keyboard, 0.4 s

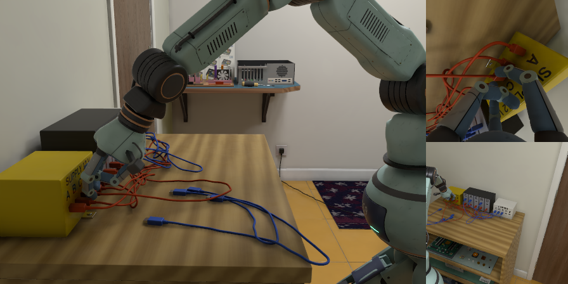R -224 288 714, -53 85 1, -85 -53 1, 24, tips 0 28 102, 14 -3 142, -17 2 142. Base. Camera 1160, 0 26 96, 100 1 0

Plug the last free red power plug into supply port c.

> d12 r20 w3 l1 z16 thumb 0 0 -2 index 1 19 -2 middle -8 10 2
